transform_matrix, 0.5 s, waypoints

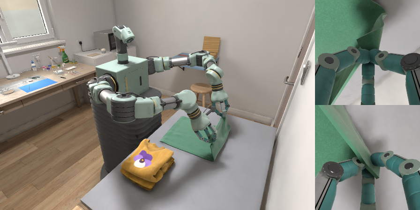R 619 -61 895, 49 22 -85, 52 -85 8, 0, tips 0 -5 147, 10 7 146, -4 4 148. L 602 165 902, 36 -8 -93, 44 89 9, 1, tips 0 9 144, 5 0 141, -10 -4 143. Base. Camera 819 -759 1483, -51 70 -50, 82 58 -2
right matrix: 0.701 0.521 0.487 0.619 0.481 -0.850 0.217 -0.061 0.527 0.082 -0.846 0.895; gripper: 0.000; thumb: 0.000 -0.005 0.147; index: 0.010 0.007 0.146; middle: -0.004 0.004 0.148
left matrix: -0.825 0.439 0.357 0.602 0.439 0.894 -0.084 0.165 -0.356 0.087 -0.930 0.902; gripper: 0.001; thumb: 0.000 0.009 0.144; index: 0.005 0.000 0.141; middle: -0.010 -0.004 0.143
base: 0.000 0.000 0.000

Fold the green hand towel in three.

right matrix: 0.647 0.506 0.571 0.579 0.462 -0.855 0.235 -0.063 0.607 0.111 -0.787 0.848; gripper: 0.036; thumb: 0.000 0.022 0.129; index: -0.020 -0.011 0.122; middle: 0.029 -0.017 0.117
left matrix: -0.855 0.433 0.287 0.558 0.455 0.891 0.011 0.165 -0.251 0.140 -0.958 0.853; gripper: 0.013; thumb: 0.000 -0.009 0.132; index: -0.015 0.009 0.125; middle: 0.014 0.009 0.125
